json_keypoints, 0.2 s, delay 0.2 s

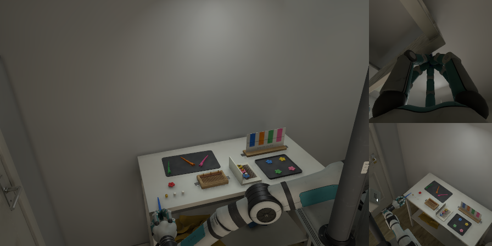R 365 682 807, 99 16 -4, 4 -1 100, 13, tips 0 -16 145, 10 -3 142, 8 11 144, -8 11 144, -10 -3 143. Base. Camera -568 604 1733, 89 -4 -46, -7 -100 -4
{"arm": {"points": [246.5, 662.7, 811.1, 364.3, 681.7, 790.2, 365.6, 681.4, 822.9], "thumb": [0.0, -15.8, 145.4], "index": [9.6, -2.9, 142.3], "middle": [7.9, 10.8, 144.3], "ring": [-8.3, 11.0, 144.1], "little": [-10.0, -3.0, 143.4]}, "base": [0.0, 0.0, 0.000]}

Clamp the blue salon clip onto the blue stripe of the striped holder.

{"arm": {"points": [260.8, 663.2, 845.1, 378.8, 682.2, 830.4, 379.7, 682.0, 850.6], "thumb": [0.0, -4.3, 138.4], "index": [2.1, -0.9, 137.8], "middle": [0.4, 0.3, 136.8], "ring": [-0.8, 0.5, 136.6], "little": [1.0, 0.0, 136.4]}}
